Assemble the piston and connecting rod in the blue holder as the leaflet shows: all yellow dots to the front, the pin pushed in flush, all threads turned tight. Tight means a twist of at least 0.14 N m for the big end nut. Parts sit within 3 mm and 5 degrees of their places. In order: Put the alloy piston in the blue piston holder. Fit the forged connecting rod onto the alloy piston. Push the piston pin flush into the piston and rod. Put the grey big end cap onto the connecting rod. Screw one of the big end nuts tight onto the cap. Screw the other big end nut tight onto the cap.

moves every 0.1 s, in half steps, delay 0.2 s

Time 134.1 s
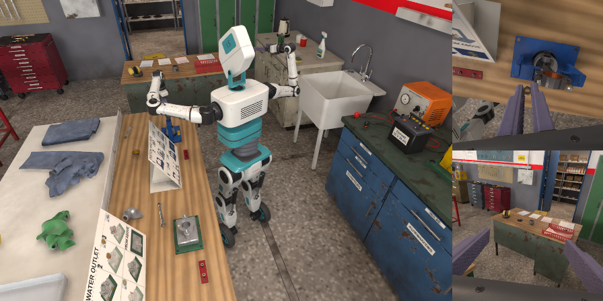C538 R557667768433519572574506567128e615728710 L387747678504600500439502579012e391694605

L497534504
L500526500
L500510500
hold
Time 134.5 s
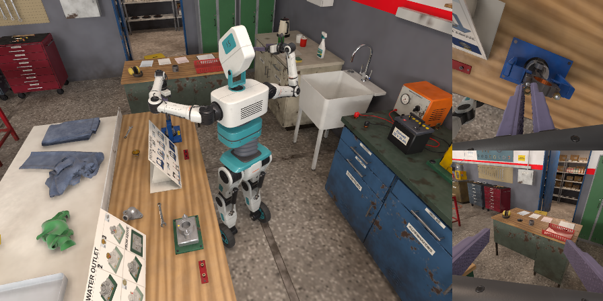C538 R557667768433519572574506567128e615728710 L386752680500600500432500574012e392696606

hold
L499504498
L499508498
L500510500
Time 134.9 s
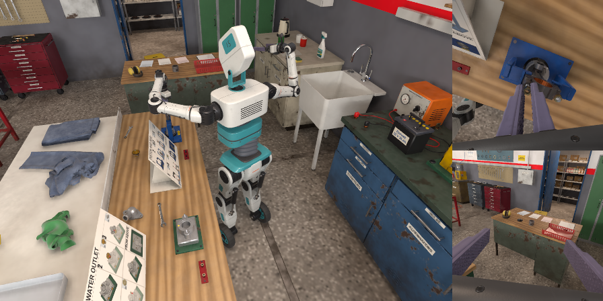C538 R557667768433519572574506567128e615728710 L386752680500600500433500574012e391696606

L500510500
L500510500
L500512500
hold
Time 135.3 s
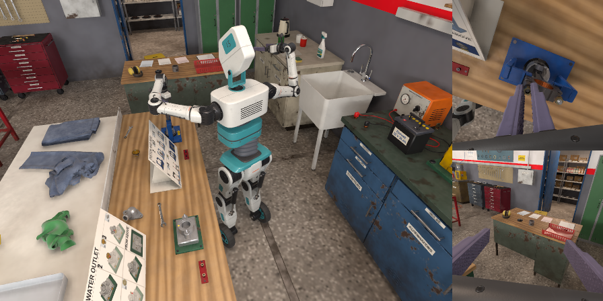C538 R557667768433519572574506567128e615728710 L386755680500600500433500574012e391697606

L500504500
hold
hold
L500504500500546500500
L500504500500594500500
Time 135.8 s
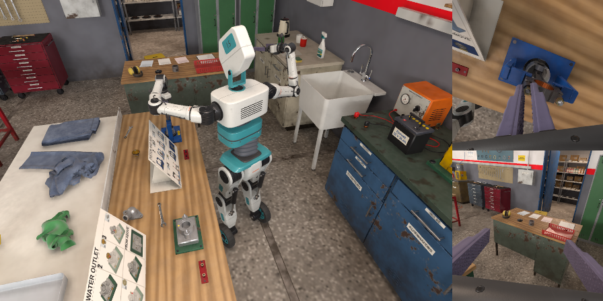C538 R557667768433519572574506567128e615728710 L386755680500600500433500574012e391698606

L500504500500612500500
L500504500500614500500
L500504500500616500500
L500504500500616500500
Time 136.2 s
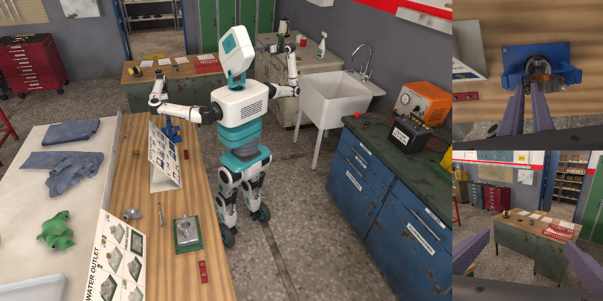C538 R557667768433519572574506567128e615728710 L386755680500600500492500600012e391698606

L500504500500614500500
L500504500502614499500
L500504500500614500500
L500504500500614500500
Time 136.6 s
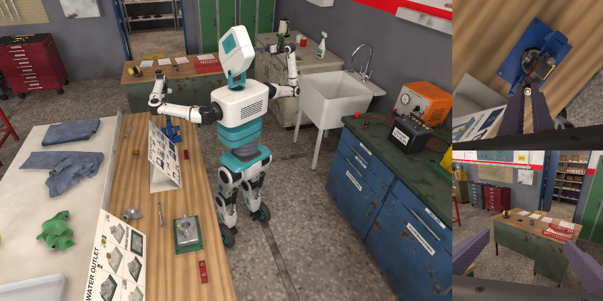C538 R557667768433519572574506567128e615728710 L386755680500600500577500563012e391699606

L499504498500616500500
L499504498500616500500e500494496
L499504498500614500500
L499504498500614500500
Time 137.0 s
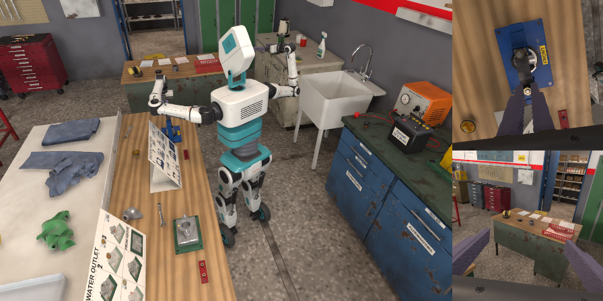C538 R557667768433519572574506567128e615728710 L386755680500600500600500493012e391698606

L499504498500614500500
L499504498500614500500
L499504498501614502500
L499504498501616502500
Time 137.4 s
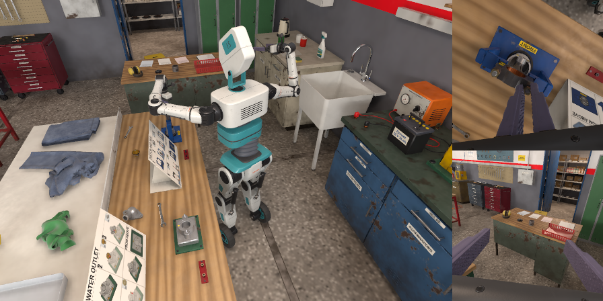C538 R557667768433519572574506567128e615728710 L386755680500600500560500420012e391699606

L499504498500616500500
L500504500500614500500
L500504500501614502500
L500504500501614502500
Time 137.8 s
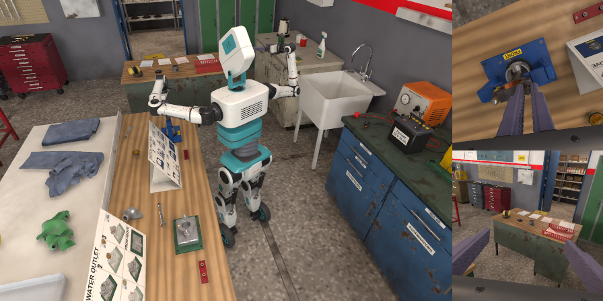C538 R557667768433519572574506567128e615728710 L386756680501600501479501402012e391699606

L500504500500614500500e500496500
L500504500498608501510
L500502500499568503508
L500500500
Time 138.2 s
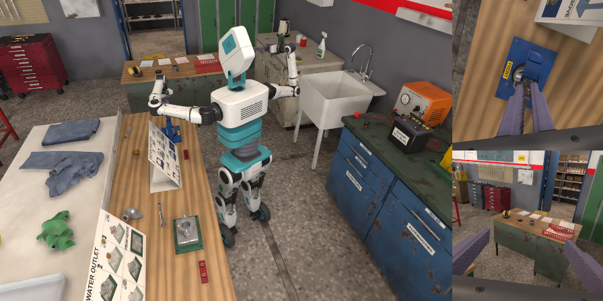C538 R557667768433519572574506567128e615728710 L386756680501600500413501451012e391699606

L500500500500504500500
L500500500500492500500
L500498500500450500500
L500498500500408500500
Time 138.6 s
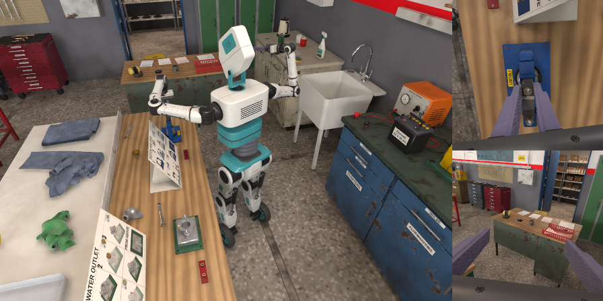C538 R557667768433519572574506567128e615728710 L386756680500600500405500469020e391699606

L498500501500390500500
L500500500500386500500
L500500500500384500500
L500500500502384499500
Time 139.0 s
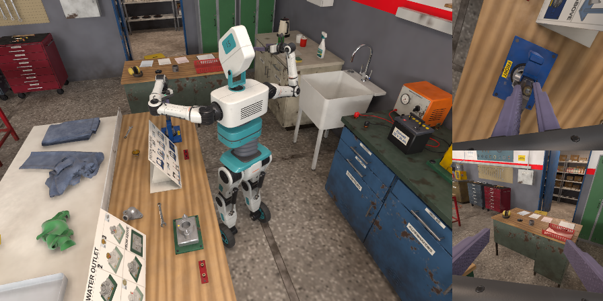C538 R557667768433519572574506567128e615728710 L386756680500600500445500417020e391699606

L500500500502384499500e499496498
L500502500500384500500
L500500500500384500500
L500500500500386500500
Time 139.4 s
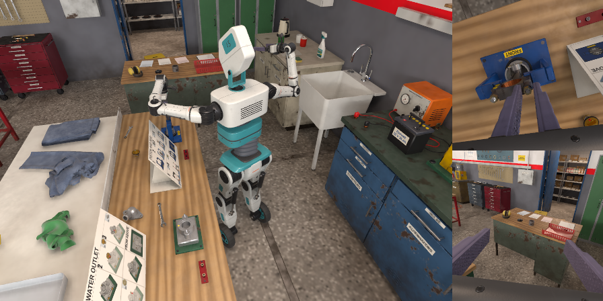C538 R557667768433519572574506567128e615728710 L386756680500600500539500408020e391699606

L500500500502386499500
L500500500502384499500
L500500500500384500500e501492502
L500500500500384500500
